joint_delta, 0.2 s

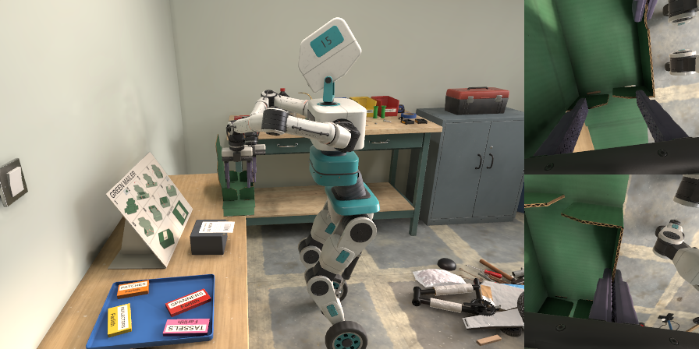R joints 102 35 -110 111 -77 53 -21, 408 -34 48, -1 38 -92, -100 -2 0, 2. L joints 111 23 -114 94 108 -74 -26, 472 94 78, 1 0 -100, -100 0 -1, 78. Torso joints 333. Base. Camera 399 1593 698, -2 -93 -36, -100 3 -3

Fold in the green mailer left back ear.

R500501498500495497510534 L490497497490500503493500 B500500500
